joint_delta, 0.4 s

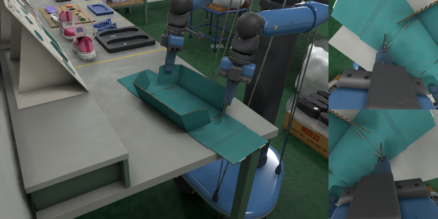R joints -29 -15 111 -5 -84 55, 356 -85 74, 22 2 -97, -42 -90 -11, 2. L joints -6 -23 117 -2 -81 40, 336 198 73, 22 1 -98, 55 -83 11, 2. Torso joints 814. Base. Camera 931 723 558, -47 -68 -56, -83 56 0

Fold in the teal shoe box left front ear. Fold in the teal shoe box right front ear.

R452527479487493201498 L436518488487491213498 B500500500
